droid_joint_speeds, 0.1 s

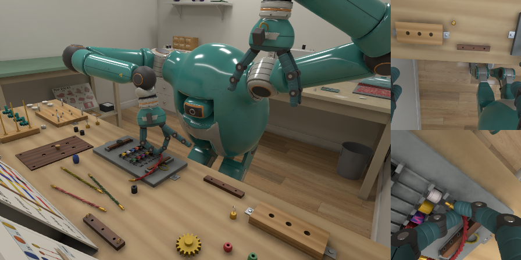R joints 118 50 -78 127 88 -72 -26, 368 17 37, 4 25 -97, -65 74 16, 40, tips 0 -3 142, 12 6 144, -12 104 128. L joints 162 103 -89 118 -52 115 -35, 340 322 293, 0 0 -100, 0 -100 0, 126, tips 0 75 145, 12 -74 147, -12 -74 147. Torso joints 355. Base. Camera 851 517 434, -73 -54 -42, -60 80 4

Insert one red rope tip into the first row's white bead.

[-0.07, 0.12, 0.01, 0.10, -0.10, 0.07, 0.12, 0.79, 0.000, 0.000, 0.000, 0.000, 0.000, 0.000, 0.000, 0.000, 0.000, 0.00, 0.00, 0.00, 0.00, 0.00, 0.00, 0.00, 0.00, 0.000, 0.000, 0.000, 0.000, 0.000, 0.000, 0.000, 0.000, 0.000, 0.000, 0.000, 0.000, 0.00]
